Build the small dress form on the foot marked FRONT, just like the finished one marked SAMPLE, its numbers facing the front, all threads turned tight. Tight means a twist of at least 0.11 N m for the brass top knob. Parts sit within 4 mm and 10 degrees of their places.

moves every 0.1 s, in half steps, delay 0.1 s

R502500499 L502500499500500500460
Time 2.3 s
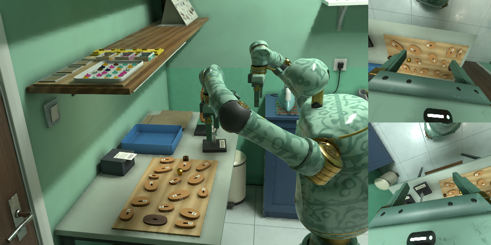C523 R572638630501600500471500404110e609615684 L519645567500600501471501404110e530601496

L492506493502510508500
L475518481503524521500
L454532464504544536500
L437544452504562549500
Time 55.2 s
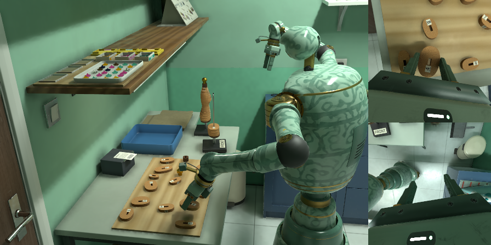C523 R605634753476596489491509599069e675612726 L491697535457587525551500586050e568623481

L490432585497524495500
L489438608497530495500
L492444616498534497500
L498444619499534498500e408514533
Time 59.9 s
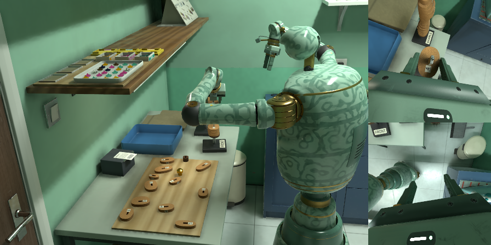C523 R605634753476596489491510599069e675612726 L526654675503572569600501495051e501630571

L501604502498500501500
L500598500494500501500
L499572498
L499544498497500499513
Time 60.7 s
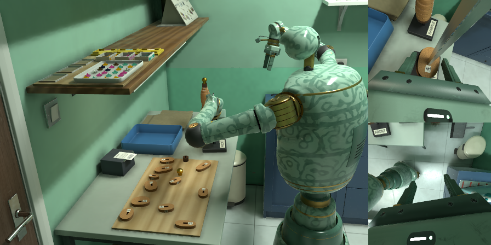C523 R605634753476596489491509599069e675612726 L526681675504571571600500494064e503647567

hold
L498494473
L497488444
L495484417
L493484409
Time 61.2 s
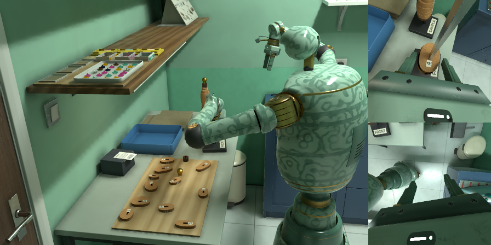C523 R605634753476596489491510599069e675612726 L525679670504571571600500495064e503646562

L480490419e503476415
L464498438497500499503
L430512453497498499500
L401524461497494499506
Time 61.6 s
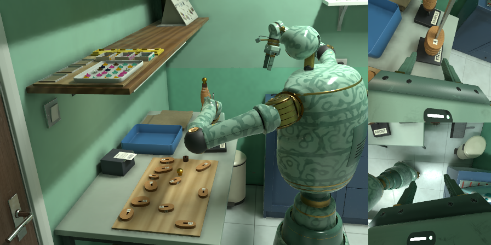C523 R605634753476596489491509599069e675612726 L521677654503571571600501495066e503642545

L381530468497492499500
L376534471497492499505
L374536472500492500500
L375536473501490502503
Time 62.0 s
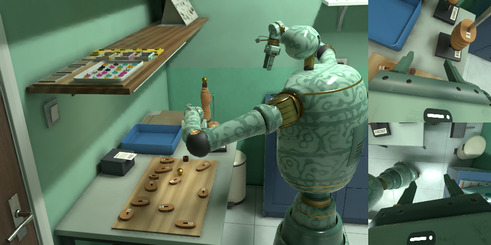C523 R605634753476596489491509599069e675612726 L498683647501572569600499499077e504641537

L380538473501490502500
L393540475501490502500
L422542481501492502500
L452544489501496502500
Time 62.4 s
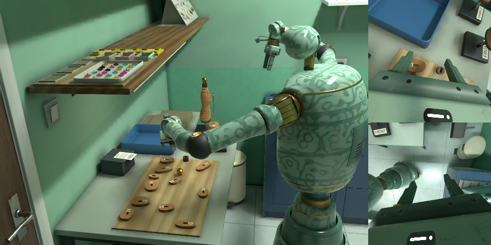C523 R605634753476596489491509599069e675612726 L473691642496571570600499506080e505643538

L479548496501498502500
L495548499
L502534499
L502516499
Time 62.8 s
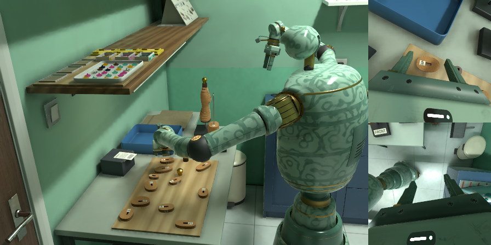C523 R605634753476596489491509599069e675612726 L466701640495571571600500508080e506648540

hold
hold
hold
L502512499
L504526500500498500500
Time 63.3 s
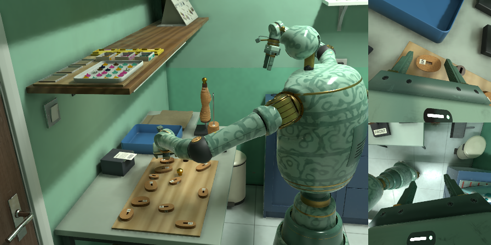C523 R605634753476596489491509599069e675612726 L466703640494571570600500508080e506649541

L504524500
L502514499500500500484
hold
hold
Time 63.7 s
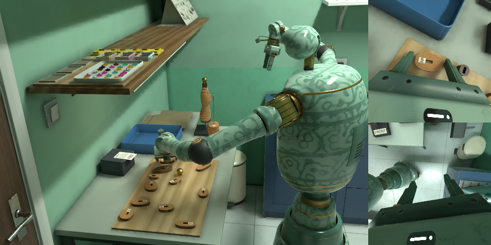C523 R605634753476596489491509599069e675612726 L467708640494571570600500509068e506651541

hold
L500498500500500500495
L500476500
L501450502
L505426504497496499500
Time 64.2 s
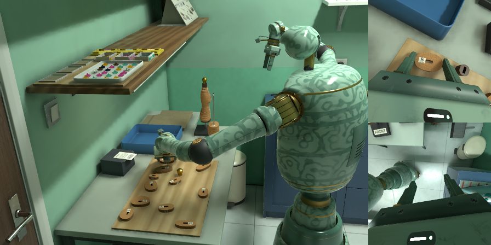C523 R605634753476596489491509599069e675612726 L467706640494571571600500508067e506650541

L511414510497492499500
L524408521493484500500
L539406535489474497500
L550404545487466498500
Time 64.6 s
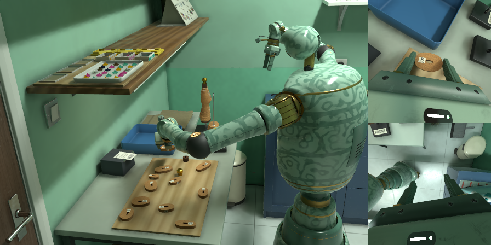C523 R605634753476596489491509599069e675612726 L469689643490573568599500515067e504642539

L557402550489462497500
L563402551491460496500e481444567
L563404549490456494500
L567406547490454494500
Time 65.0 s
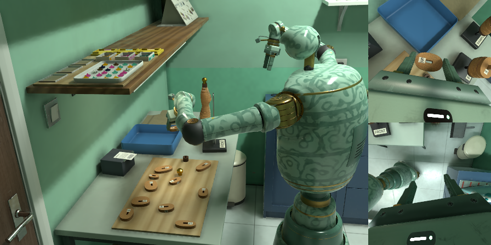C523 R605634753476596489491509599069e675612726 L481669652475578557592500540067e501632549

L571406546492450495500
L574408543496446498500
L577408541499442498500
L580412537501440502500e546390610
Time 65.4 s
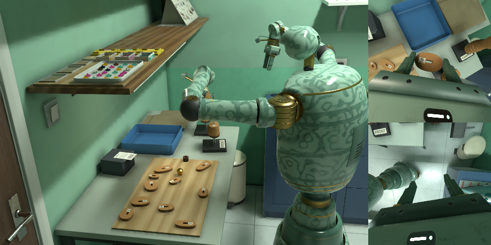C523 R605634753476596489491509599069e675612726 L495650662460582542572500569067e501617570

L585416534504436507500e569374606
L589430529505436513500e590378602
L590446526506438518500e606398602
L575474521504450519500e599432586
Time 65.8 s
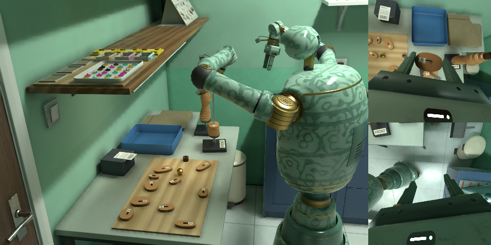C523 R605634753476596489491509599069e675612726 L513633669442579521534500594067e514593592

L557498515503464517500e581460564
L530520508502480511500e545490541
L511530503502492503500
L500528500
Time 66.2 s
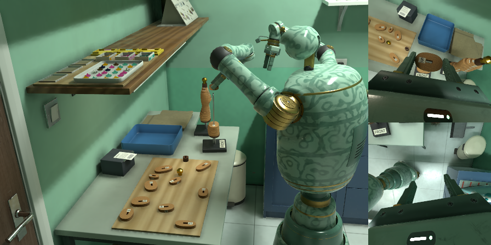C523 R605634753476596489491509599069e675612726 L525632673429571504506500600067e531584606

L497518499500500500500
L498508501
L500504500
hold
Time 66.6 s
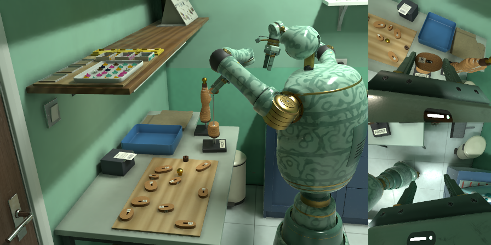C523 R605634753476596489491509599069e675612726 L525636673429571504505500600067e530586608

hold
hold
hold
L497500499
L494502501
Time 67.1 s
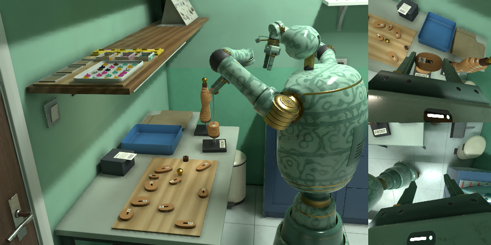C523 R605634753476596489491509599069e675612726 L525636673429571504505500600067e530586608

L494510501
L497518499
L500524500
L502524499
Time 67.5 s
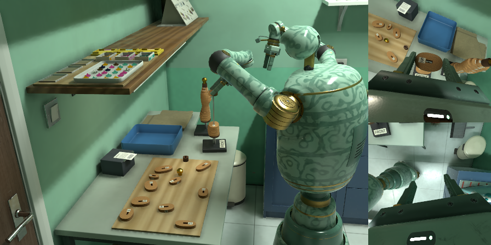C523 R605634753476596489491509599069e675612726 L524639673429571504505500600067e529588608

L502530499e499510505
L499538498e501508506
L499558498
L499578498
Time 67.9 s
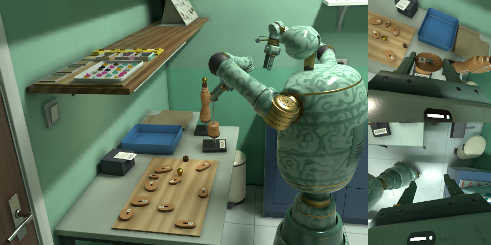C523 R605634753476596489491509599069e675612726 L524646673429570504505500600068e529590609

L500594500e497544523
L500600500e500546523
L502594499e498554520
L502584499
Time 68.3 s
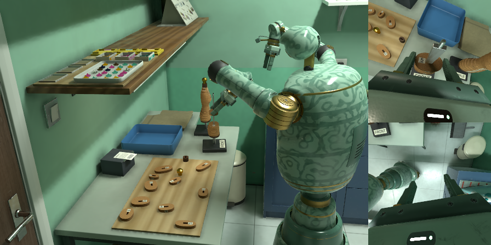C523 R605634753476596489491509599069e675612726 L524666673429570504505500600068e528599613

L502560499
L502538499500500500513
L500514500
hold
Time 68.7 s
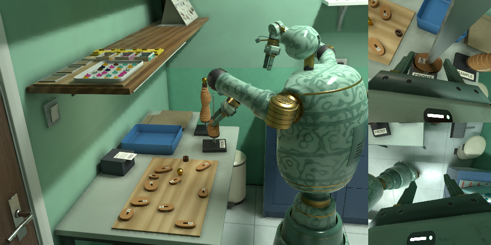C523 R605634753476596489491509599069e675612726 L524678673429570504505500600081e528608616

hold
L501500497
hold
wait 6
L520484498
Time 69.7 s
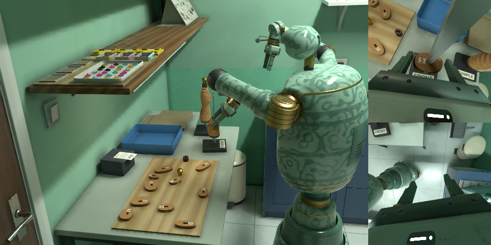C523 R605634753476596489491509599069e675612726 L524678673429570504505500600081e528608616

L542468496
L560454492
L566450487500498500500
L549462469500492500500
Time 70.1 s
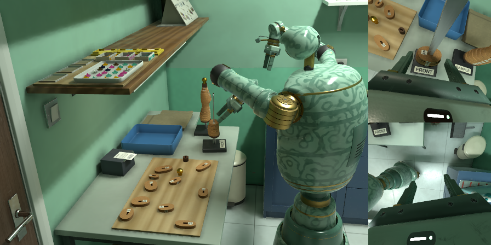C523 R605634753476596489491510599069e675612726 L533671672429570504505500600081e531604617

L527480447501484497500
L504496416500472496500
L489506390500462496495
L474516376500456496500
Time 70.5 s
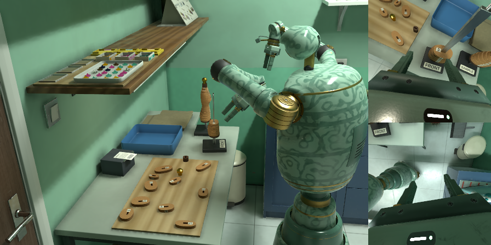C523 R605634753476596489491510599069e675612726 L537667659431572494491500600081e531598616

L464522375500454496494
L459528375498452497500
L456530377499450498495
L454532378499450498500e442520425
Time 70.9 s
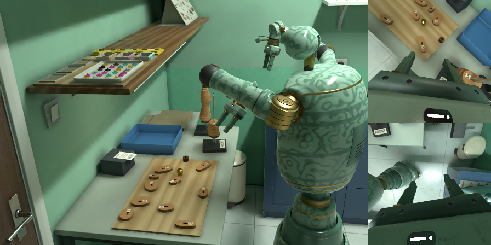C523 R605634753476596489491510599069e675612726 L530672634438573473460500592066e519600605

L455534380501450497495e443524415
L454536378499450498500e448526408
L454536378499450498495e450534395
L457532379500448500500e459532387
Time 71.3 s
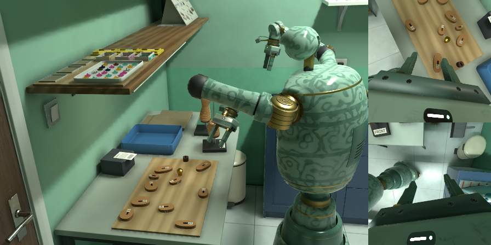C523 R605634753476596489491510599069e675612726 L520679610452574454431500572056e508605587

L460536377498448501496
L463534378497448502500
L467536380495448503500
L470538385492448502500
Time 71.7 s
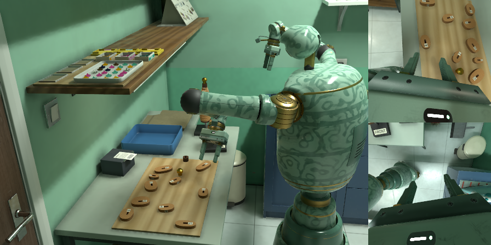C523 R605634753476596489491510599069e675612726 L512686585472574439409500542052e501612563

L471542396494454501500
L480546419495464503500
L487550447497476502500
L494552474
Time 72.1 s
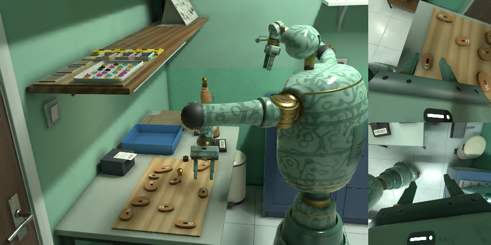C523 R605634753476596489491509599069e675612726 L507695566491571430401500513052e501618544

L497548490
L501532497500500500500
L502514499
hold
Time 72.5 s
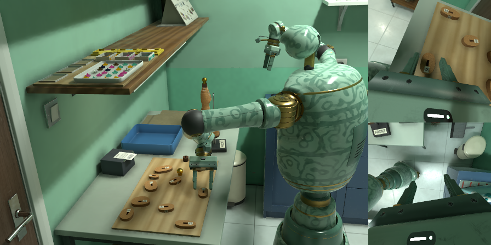C523 R605634753476596489491509599069e675612726 L506704564493571430400500510052e501624543

hold
L501514502
L503526501500498500500
L502524499
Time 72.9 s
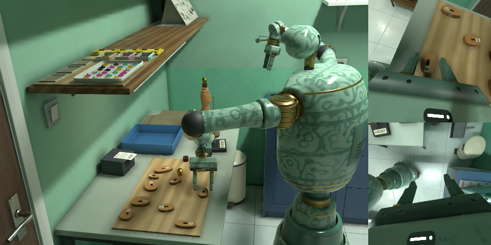C523 R605634753476596489491509599069e675612726 L507706564493571430400500510052e501625544

L502514499500500500484
hold
hold
L500500500
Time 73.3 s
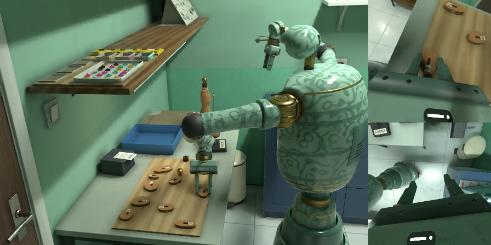C523 R605634753476596489491509599069e675612726 L507709564493571429400500509040e501628545

L500496500
L500474500500500500495
L501446502
L500424512503508501500
L500414523503518501500
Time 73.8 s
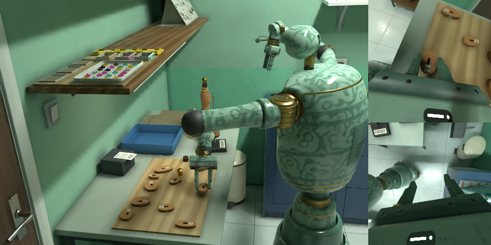C523 R605634753476596489491509599069e675612726 L507701565493571430401500510039e501624543

L499414549505536497500
L498418575507554496500
L498422596510568497500
L499424605509576495500
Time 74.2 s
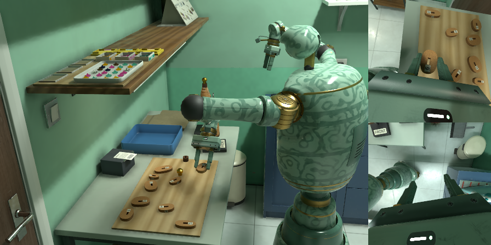C523 R605634753476596489491509599069e675612726 L506684577474575439408500540039e501612547

L500426611508582493500
L501428613508582493500
L505430615507584491500
L510430615505588492500
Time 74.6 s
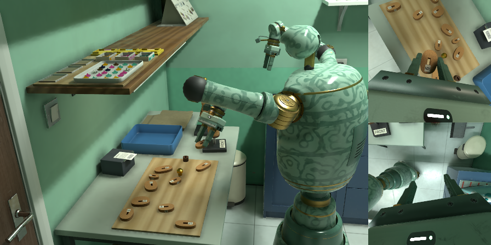C523 R605634753476596489491509599069e675612726 L507668600449579466445500584039e504598558

L512430616504590495500e521454508
L517430615502592496500
L520428613502594499500
L522428612503596501500
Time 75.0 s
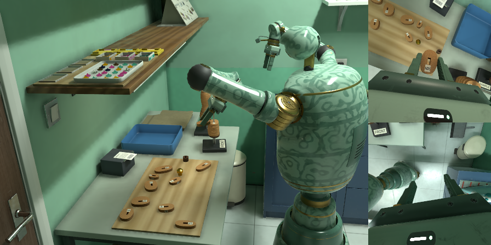C523 R605634753476596489491509599069e675612726 L510654624442581504508501600039e508589561

L524432609504596502500
L526432608505596504500
L530436606508594505500
L531440605509594504500
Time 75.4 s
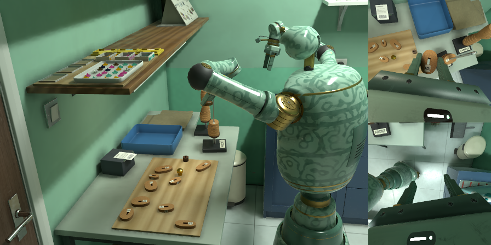C523 R605634753476596489491509599069e675612726 L516639647456580542570501572039e508588559

L532450602514592504500e485530506
L532460595516588504500
L528478579517572502500
L521498560513554499500
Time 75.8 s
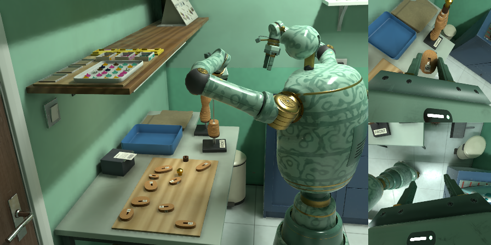C523 R605634753476596489491509599069e675612726 L523630667489574566599501515039e506593561

L511520535508532498500
L505534516503514498500
L503530505502504499500
L501518502
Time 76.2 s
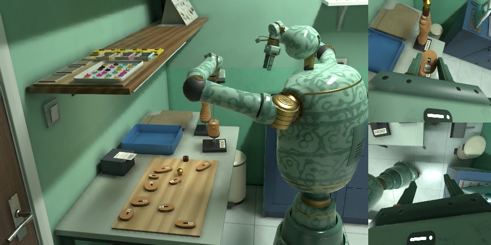C523 R605634753476596489491509599069e675612726 L526634674504571571600500495039e504600566

L501508502
L500504500
hold
hold
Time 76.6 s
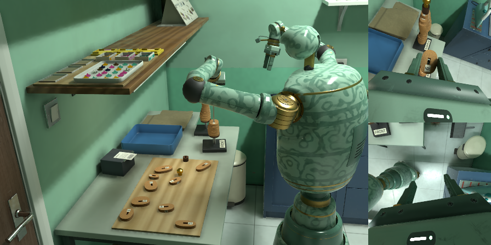C523 R605634753476596489491509599069e675612726 L526636674504571571600500495039e503602566

hold
L504502502
L505506504
L502514503
L501522502
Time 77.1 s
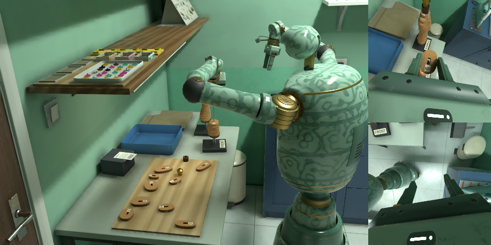C523 R605634753476596489491509599069e675612726 L526637675504571571600500495039e503602567

L502526499
L502528499
L501538497
L499554498
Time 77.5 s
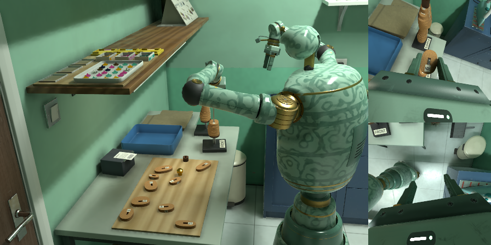C523 R605634753476596489491509599069e675612726 L526643675504571571600500495039e503604567

L500578500e493534504
L500602500
L500608500
L499600498
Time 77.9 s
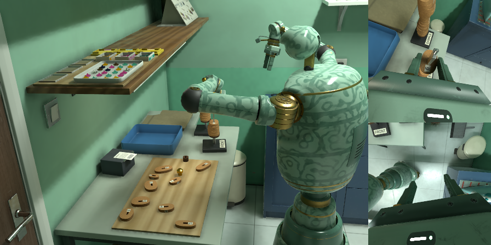C523 R605634753476596489491509599069e675612726 L526661675504571571600500495040e501612568

L499574498
L499546498500500500513
L499522498
hold
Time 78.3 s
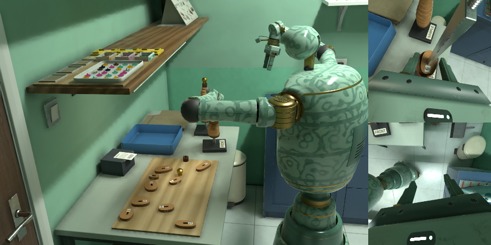C523 R605634753476596489491509599069e675612726 L526674675504571571600500495053e500622569

hold
hold
hold
L501484481
L499468459e496474458
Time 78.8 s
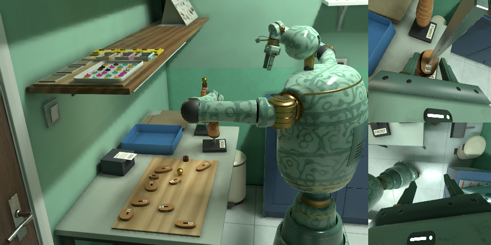C523 R605634753476596489491509599069e675612726 L526675675504571571600500495053e500622569

L497454439e496464435
L493452430
L485468430496506500500
L473490430493514500500
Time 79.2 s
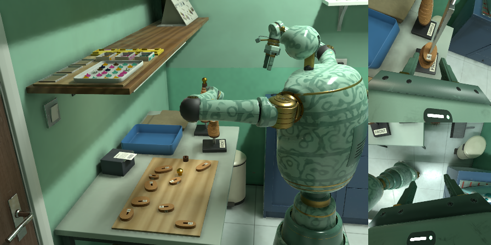C523 R605634753476596489491510599069e675612726 L525667664503570571600500495053e500617558

L456512421491520501500
L442528409489526502500
L433536402489530502500
L432540401491532501497
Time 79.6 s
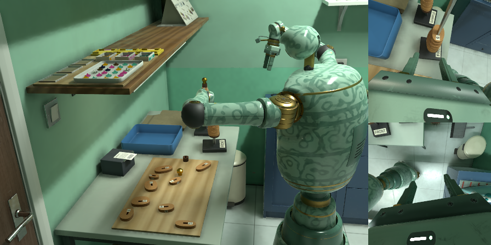C523 R605634753476596489491510599069e675612726 L516668648512575566598501482053e502617541

L433542402494534501500
L433542402496536500500
L432544401500536500500
L432544401502536499500
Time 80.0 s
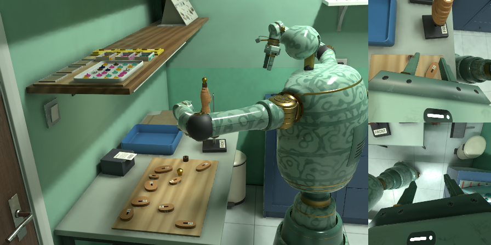C523 R605634753476596489491510599069e675612726 L502677628526577558591500459050e506622527

L434544400502536496500
L437544400504536495500
L440548405506534494500e493510516
L447550413506530494500
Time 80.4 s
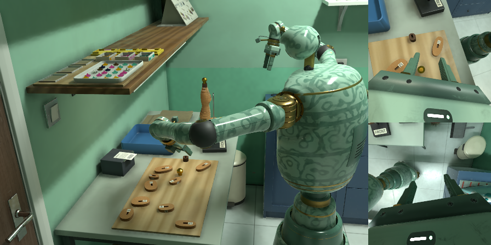C523 R605634753476596489491509599069e675612726 L488685607542575552578500437050e508626523

L460550435504524495500
L476552459502516496500
L489554481501508497500
L498550492
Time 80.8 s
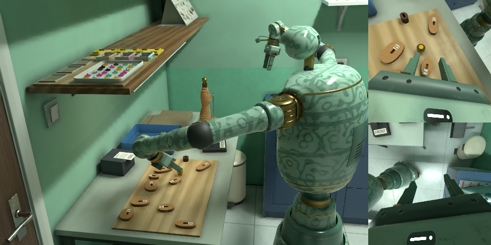C523 R605634753476596489491509599069e675612726 L479696594553571547566501425050e505630529

L499532498
L500514500
hold
hold
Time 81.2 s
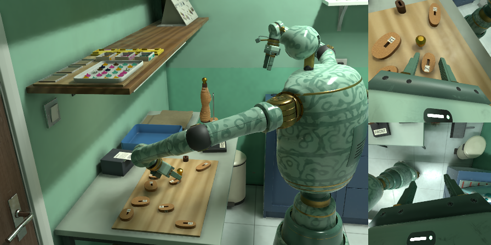C523 R605634753476596489491509599069e675612726 L479703593554570546565500424050e505633532

hold
L502514499
L503528501
L503526501
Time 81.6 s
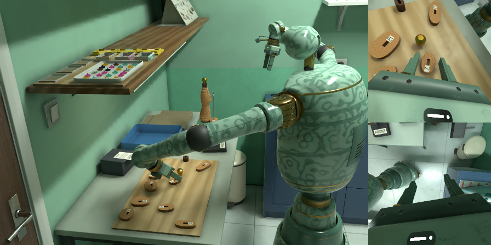C523 R605634753476596489491509599069e675612726 L479705593554571546565500424050e505634533

L500514500500500500484
hold
L502500499
hold
